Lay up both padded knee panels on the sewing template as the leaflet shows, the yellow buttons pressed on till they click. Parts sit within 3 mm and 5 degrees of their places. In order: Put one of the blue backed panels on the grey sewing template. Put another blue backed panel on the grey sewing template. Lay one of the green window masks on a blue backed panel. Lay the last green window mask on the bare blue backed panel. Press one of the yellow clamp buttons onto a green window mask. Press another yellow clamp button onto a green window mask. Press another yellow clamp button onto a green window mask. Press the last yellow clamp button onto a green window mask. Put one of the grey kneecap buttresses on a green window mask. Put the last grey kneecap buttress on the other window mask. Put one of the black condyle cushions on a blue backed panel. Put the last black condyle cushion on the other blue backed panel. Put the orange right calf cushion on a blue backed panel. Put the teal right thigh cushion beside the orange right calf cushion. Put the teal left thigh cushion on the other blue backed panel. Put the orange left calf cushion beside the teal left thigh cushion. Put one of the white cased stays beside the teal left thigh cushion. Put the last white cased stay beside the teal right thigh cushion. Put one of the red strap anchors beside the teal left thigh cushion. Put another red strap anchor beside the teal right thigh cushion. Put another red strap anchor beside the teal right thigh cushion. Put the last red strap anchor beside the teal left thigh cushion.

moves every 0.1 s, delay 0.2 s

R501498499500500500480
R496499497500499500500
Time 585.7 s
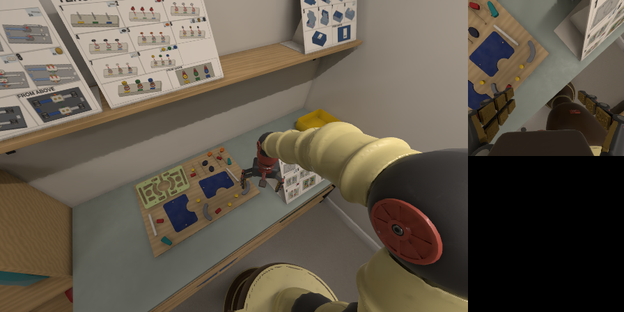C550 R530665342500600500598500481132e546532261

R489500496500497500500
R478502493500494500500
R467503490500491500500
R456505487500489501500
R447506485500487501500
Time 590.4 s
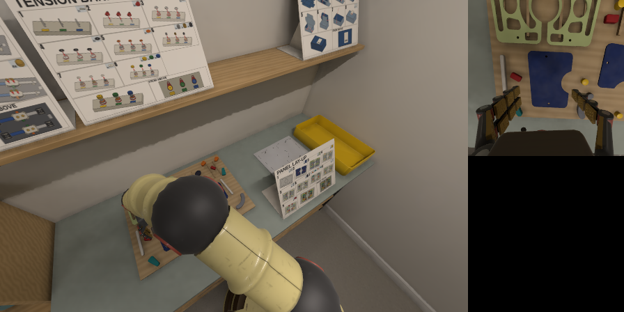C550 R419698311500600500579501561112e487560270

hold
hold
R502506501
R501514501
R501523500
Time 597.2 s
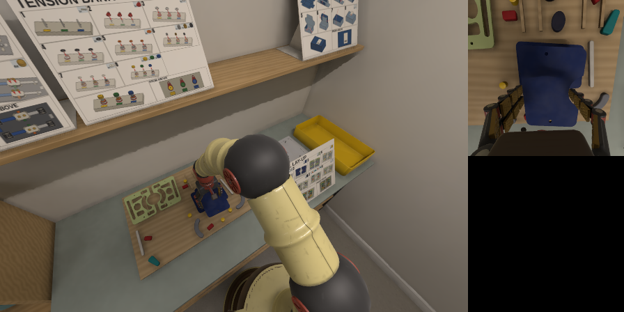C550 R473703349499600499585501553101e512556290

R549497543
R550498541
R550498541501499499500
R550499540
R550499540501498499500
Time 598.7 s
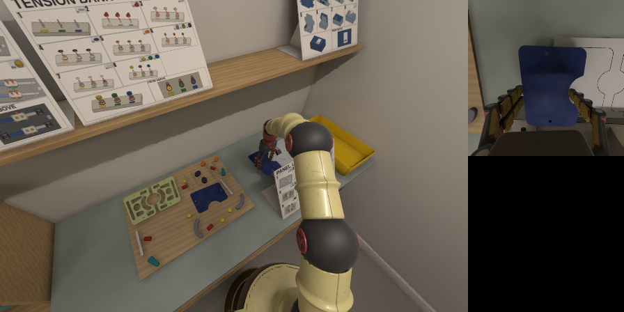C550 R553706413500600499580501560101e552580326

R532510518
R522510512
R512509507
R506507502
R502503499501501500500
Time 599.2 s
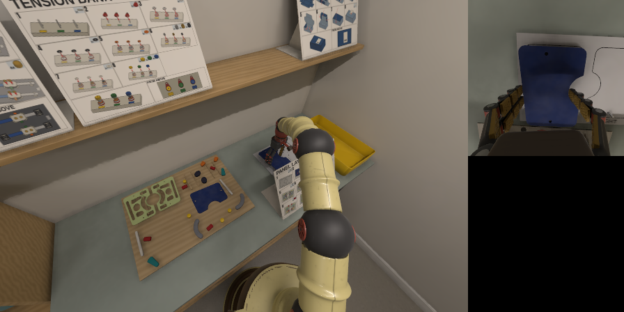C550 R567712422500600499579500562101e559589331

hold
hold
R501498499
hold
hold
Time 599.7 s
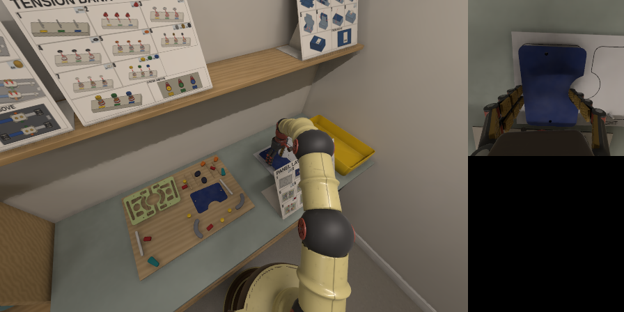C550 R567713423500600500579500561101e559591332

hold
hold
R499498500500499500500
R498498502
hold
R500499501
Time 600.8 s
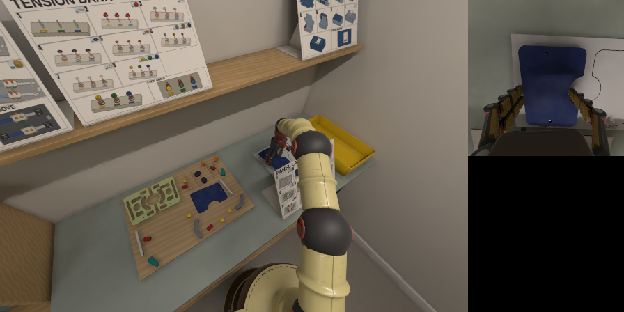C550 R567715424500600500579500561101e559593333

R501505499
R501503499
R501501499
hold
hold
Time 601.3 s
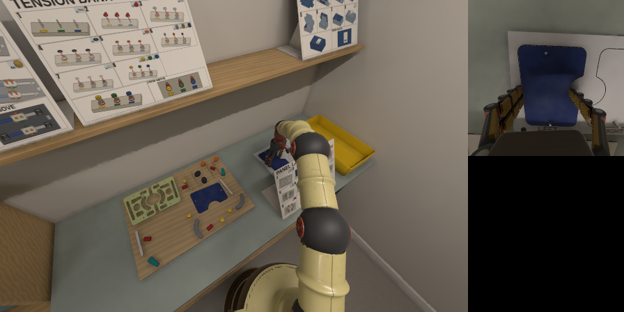C550 R567718424500600500579500561101e559595334

hold
hold
hold
R501499499500499500511
hold
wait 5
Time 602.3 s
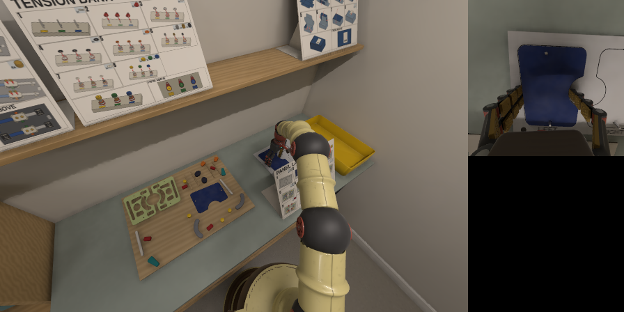C550 R567719425500600500579500562104e559595335

hold
R500496498
R500493498
R501489499
R501485499
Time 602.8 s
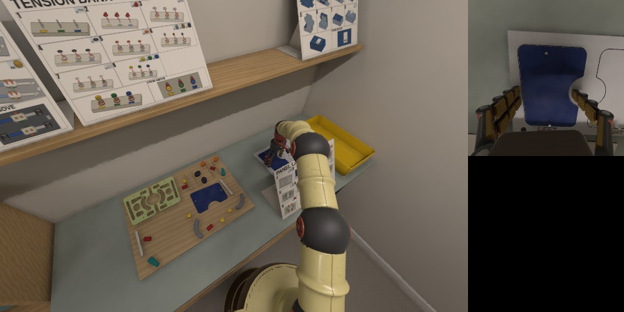C550 R567718424500600500578500562112e559595334

R501483499
R501484498
R501489498
hold
hold
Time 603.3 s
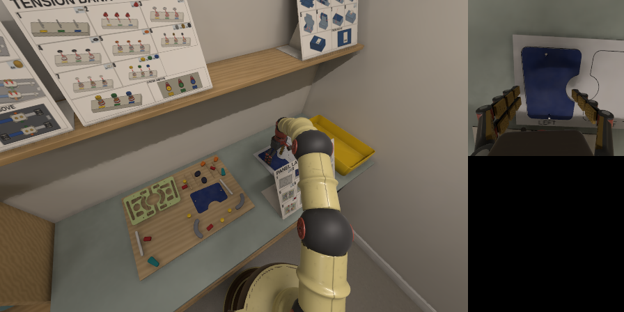C550 R567712424500600500578500562112e559591333

hold
R498490497500500500460
R494483493500502500460
R485478485501509500460
R477480477500517500500
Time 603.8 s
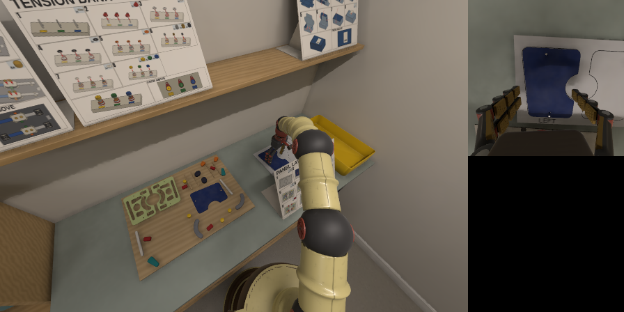C550 R566709423500600499579500562112e558588331

R470482472500527500460
R467485470500534501465
R467489469499538501500
R468490470499539500500
R468493470499540500500
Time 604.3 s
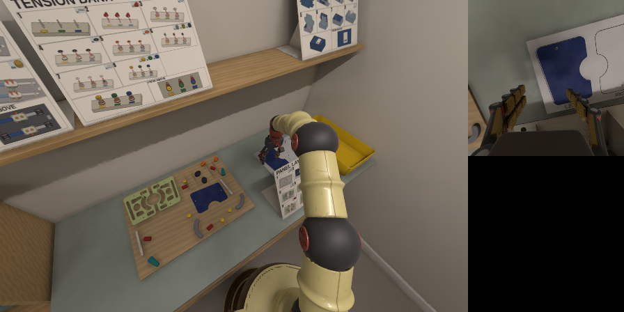C550 R554702413500600501596500529088e553576324

R468493471500540501500
R468494470500540501500
R468495471500540501500
R469497470499541500500
R469497471499541500500
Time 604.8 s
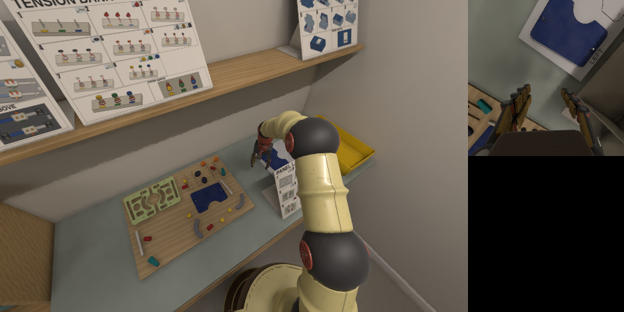C550 R537699398500600501591500459070e544566314

R468497471500540501500
R468498471500540501500
R469499470500541501500
R469500470500541501500
R468502470499540501500
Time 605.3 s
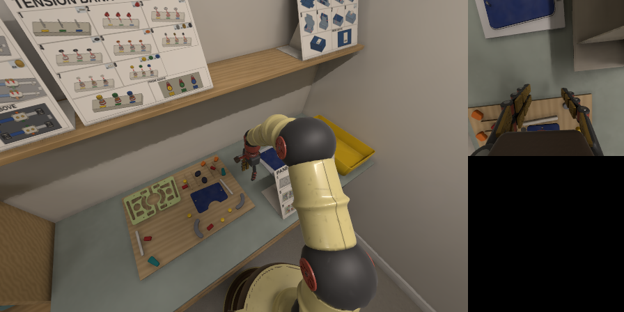C550 R519698382500600500533500406070e535559304

R468502470499540500500
R467504470500540500500
R467505469500539501500
R469507470500535501500
R472508473500531501500
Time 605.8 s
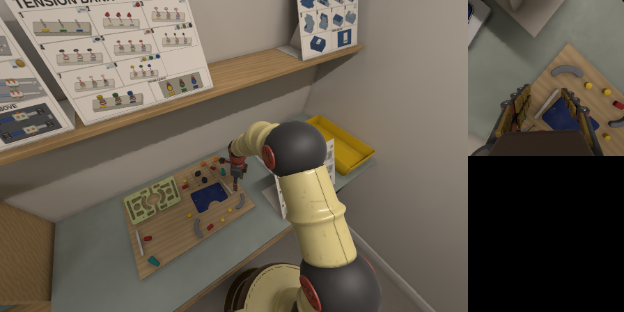C550 R504700368501600500468500405070e528557299

R477510478500524501500
R482512482500517501500
R488512488500509500500
R494510492
R498505497
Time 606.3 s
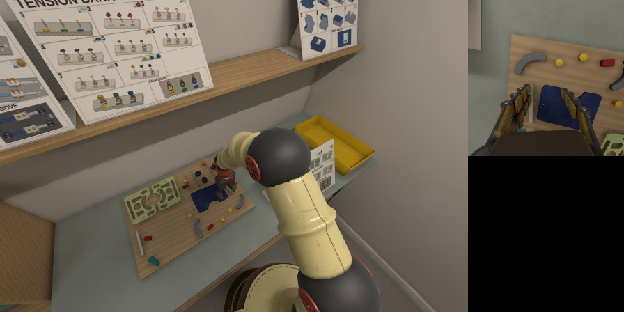C550 R490706356500600500426500432070e521557295

hold
R501498499500500501500
R501498498
hold
hold
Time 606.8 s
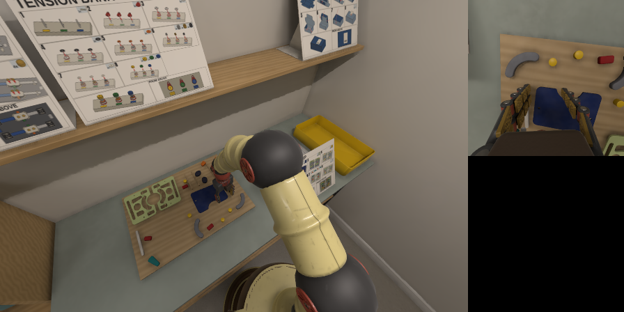C550 R488709355500600500425500434070e519559296

hold
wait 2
R501503499
R501508499
R501510499
R501509500
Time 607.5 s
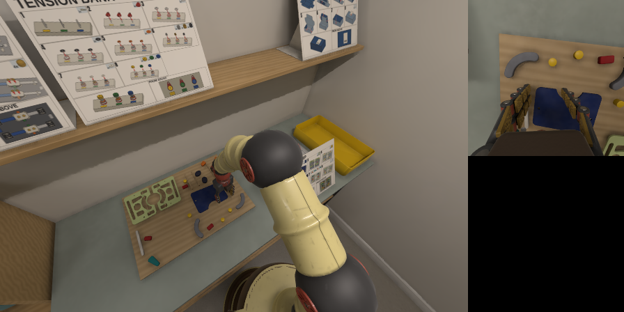C550 R488711355500600500425500434070e519560297

R501508499
R501508499
R501506499
R501504499
R500501499
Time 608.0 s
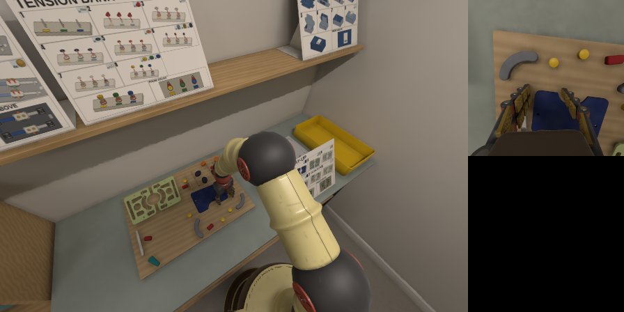C550 R488716355500600500425500434070e518563299

R500500499
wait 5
R501498499500500500479
hold
hold
hold
hold
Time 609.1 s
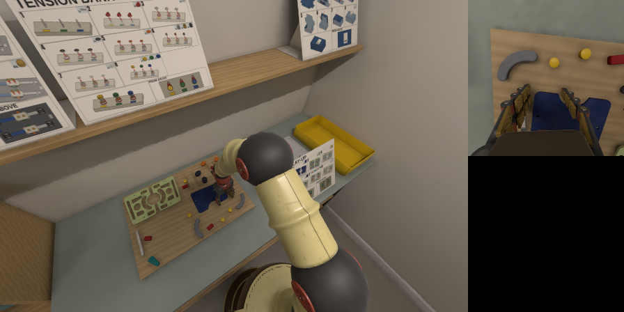C550 R488717355500600500425500434070e517564300

hold
hold
hold
hold
hold
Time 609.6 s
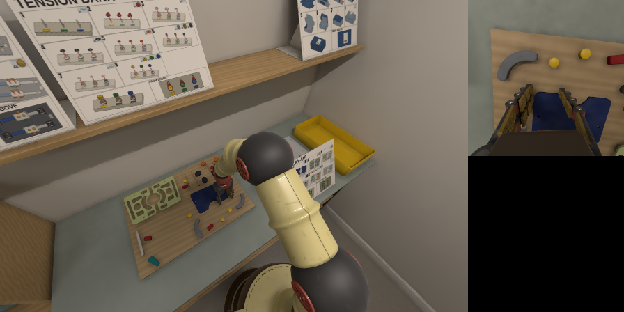C550 R488717355500600500425500434058e517564300

R501498499
R501494499
R501489500
R501484501
R502482509500499500500
R504481520500497500500
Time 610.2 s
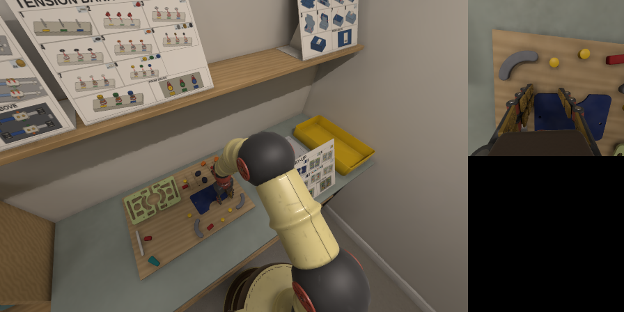C550 R488715355500600500425500434057e518563299

R507482532500490500490
R509484541500481501500
R511485546500473501500
R514488547500467500500
R516490546501463500500
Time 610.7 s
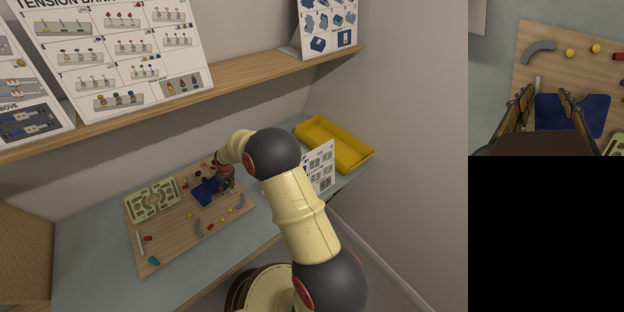C550 R491707368500600500435500424057e521562302

R517491544501461500500
R518492541501460501500
R519493538501460501500
R520494536501459500500
R521494534501458500500
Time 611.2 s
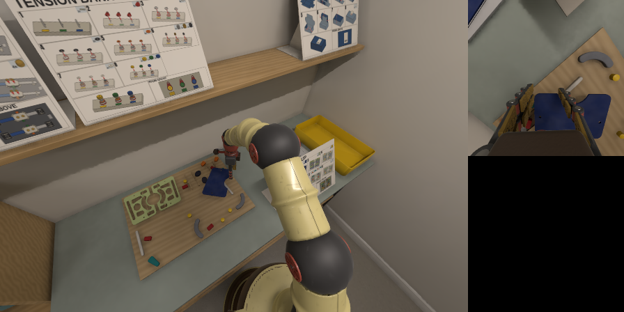C550 R498702391500600499496499400056e525569313

R523495532501458500500
R524495530501458501500
R526496528501458500500
R527496526501457500500
R528497523500457500500
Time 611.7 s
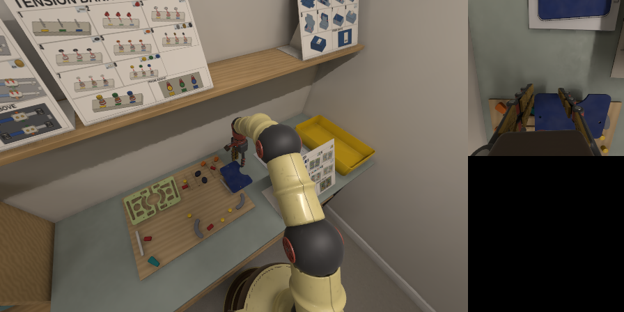C550 R509700409499600499566500425056e531577322

R529496522501457500500
R530497519501457500500
R532498517501457500500
R533498516500458500500
R534499514500458500500
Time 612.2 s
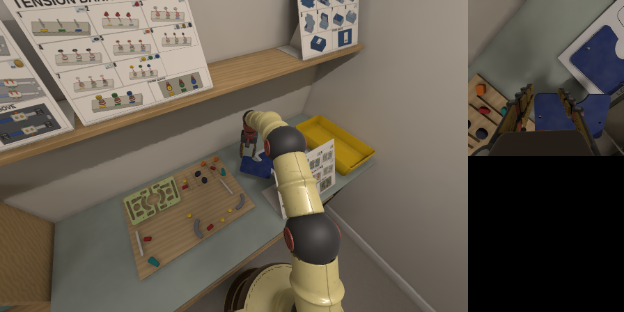C550 R523700422499600500600501493056e538584328

R535499512500457500500
R537499510501457500500
R539499507501458500500
R539500505501458500500
R541501503500458499500
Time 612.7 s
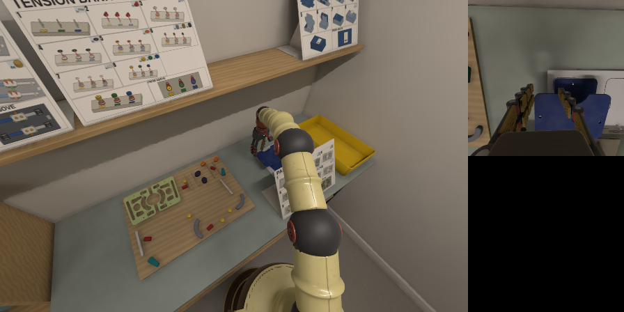C550 R541700430499600500576501565056e546590332

R542502501500458499500
R543501500501459500500
R545501497501460500500
R547503495501460500500
R549504494500461500500
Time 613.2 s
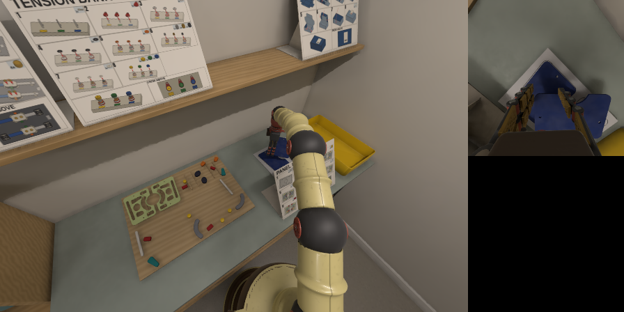C550 R562701432499600500510500599056e557593334

R548506492500464500500
R545506491501468499500
R540507490501474499500
R534508490501481499500
R526510492500489500500
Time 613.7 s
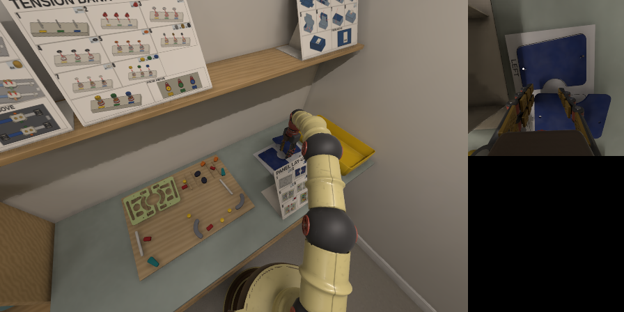C550 R585705430499600500446500584056e569596333

R516510494
R507507497
R502502498
hold
hold
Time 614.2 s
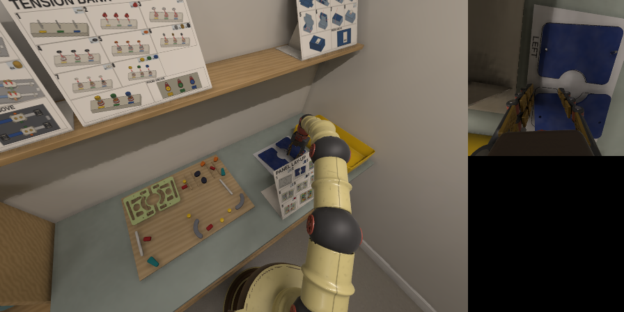C550 R597711427499600500431500573056e575599333

hold
hold
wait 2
R501498499499501500500
R502498500497502500500
R502498500496502501500
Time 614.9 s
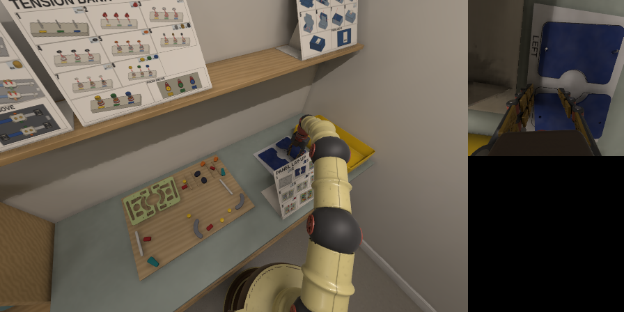C550 R597711427499600499432500573056e575599334

R501500500497502501500
R501502499
R500504498
R500504498
R500505498
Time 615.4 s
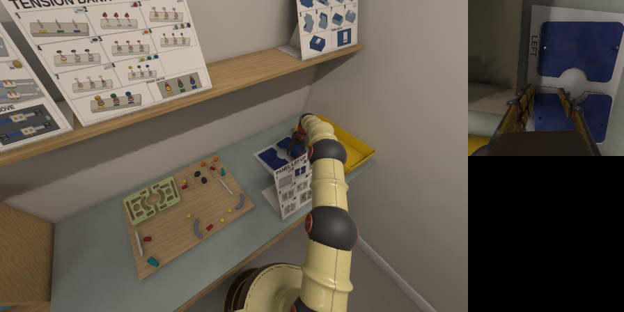C550 R598711428498600495434502575056e576604335

R500505498
R500504498
hold
hold
hold
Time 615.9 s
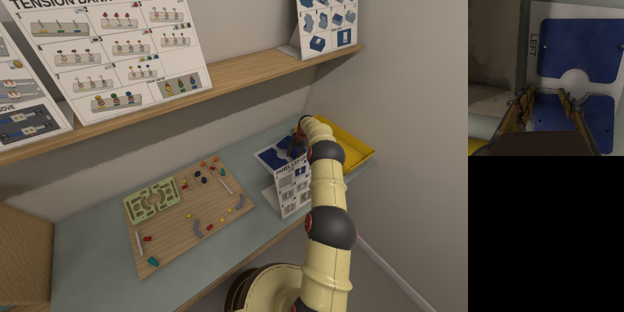C550 R598714428499600495434503575056e576605336

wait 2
R500498499
R500496499
R500494499
R501493498
hold
R500497498
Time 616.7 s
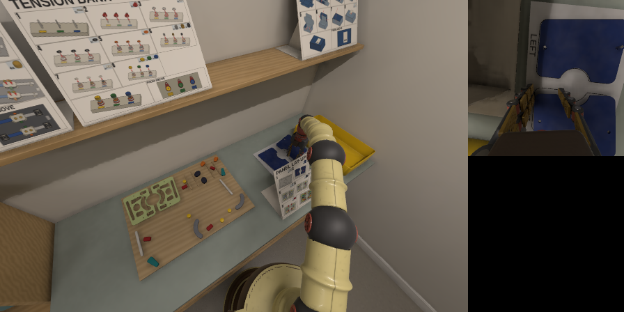C550 R598713428498600495434503575056e576605336

hold
hold
hold
hold
hold
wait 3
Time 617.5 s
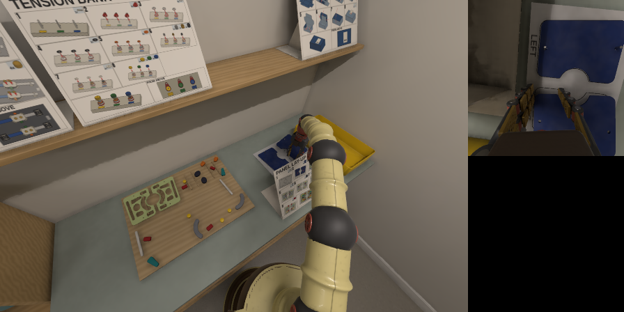C550 R598713428498600495434503575056e576605336

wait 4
R499498498499502499500
R498498498498504499500
R497498498498504499500
hold
R499500499499501500500
R500503499
R500506498
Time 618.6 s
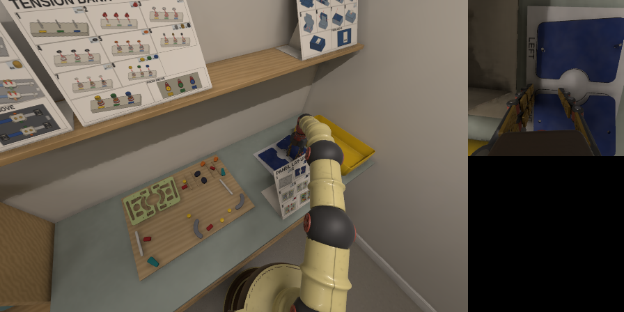C550 R597713427499600492437506578056e575607337

R500505498
R500503498501500500500
R500502498
hold
hold
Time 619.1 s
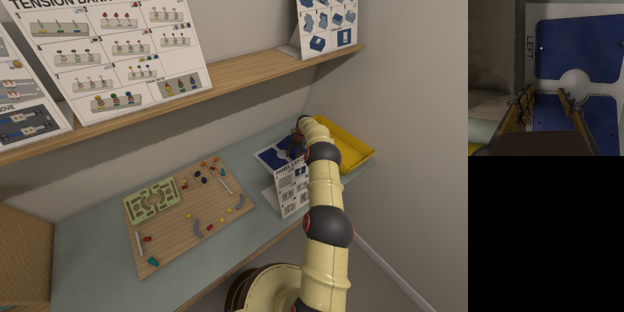C550 R597716428499600492438506578056e575608337

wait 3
R500498498
R501496498
R501494498
R500493498
R500494498
hold
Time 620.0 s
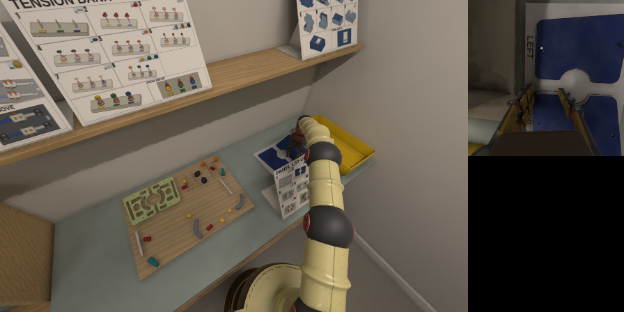C550 R597715427499600492438506578056e575608337

hold
hold
hold
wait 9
R500498499496501506500
R500498499491502512500
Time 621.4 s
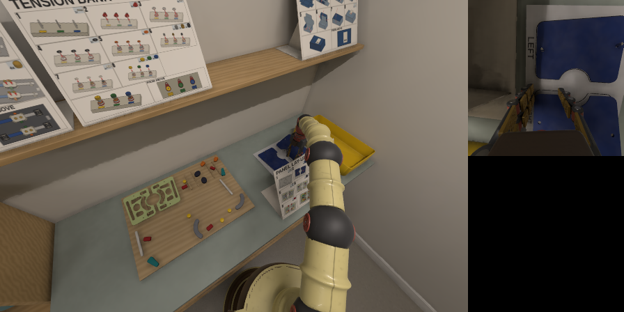C550 R597714427499600492438506578055e575607337

R501500499490503513500
R501500497493502510500
R499499494496501506500
R498498491e503561501
hold
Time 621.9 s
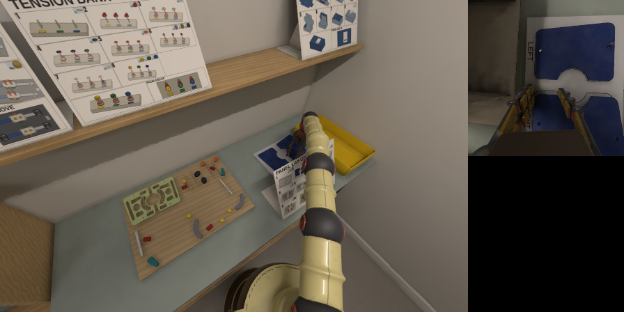C550 R597714428484597480439506579055e580631341

R498501490500500501500
R498501491
R498500491e501500499
hold
hold
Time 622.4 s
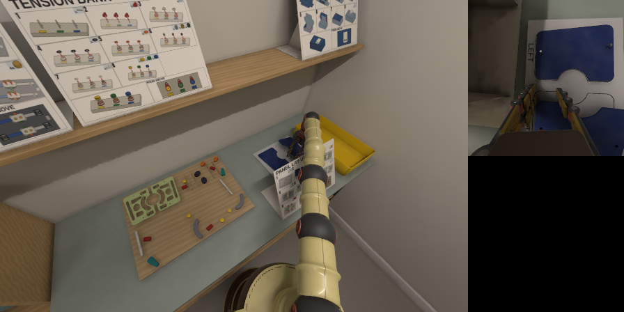C550 R597715428481596479439506579047e581646341

R498497493501500500503
hold
R498498492500500500500
hold
hold
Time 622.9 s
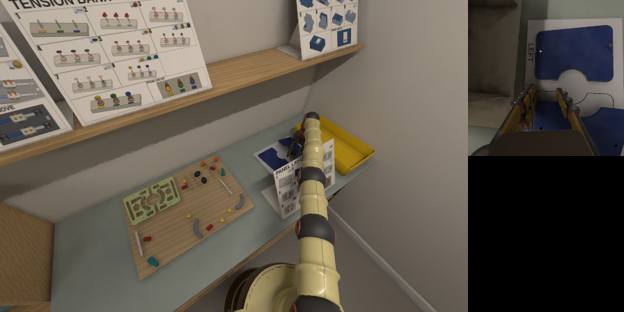C550 R597715428481596479439505579047e581649341

hold
hold
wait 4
R498496494
R497495495501501499500e499492502
R496492497501502498500e497479501
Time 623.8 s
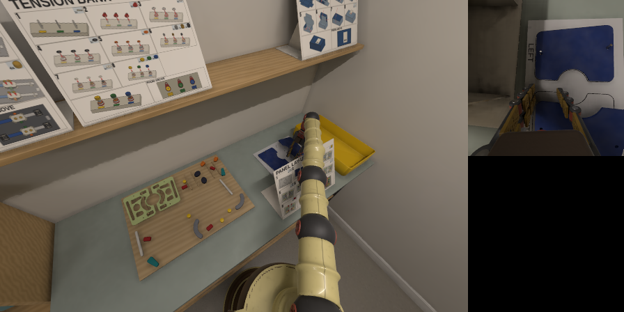C550 R597715428481596479439506579050e581647341

R495492497501503497500
R495488498502503497500
R495487499503503497500
R494484500503504497500
R493485500502504496500
